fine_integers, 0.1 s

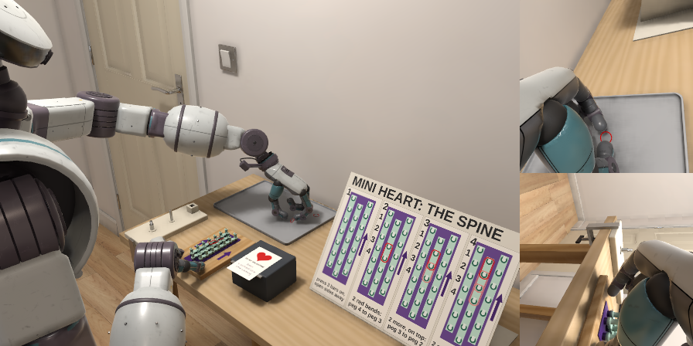R 463 191 29, 76 20 -62, -21 98 7, 43, tips 13 15 151, 21 103 153, 8 55 93. L 815 215 13, -8 -7 -99, -66 75 0, 5, tips 24 -40 133, 26 -76 135, 9 -54 93. Camera 20 -893 832, 48 76 -44, 83 -55 -5
46260,19069,2910,-1958,22362,1904,4310,1274,1531,15131,2125,10308,15335,826,5455,9324,81509,21549,1335,10744,-28431,615,517,2384,-3971,13317,2638,-7640,13514,890,-5415,9289

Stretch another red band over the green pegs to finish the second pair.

46375,19032,1396,-2096,22609,1651,4066,2304,1527,15232,2685,9898,15415,873,5452,9319,81631,21618,1636,10739,-28412,615,495,2400,-4045,13358,2574,-7698,13487,889,-5423,9301
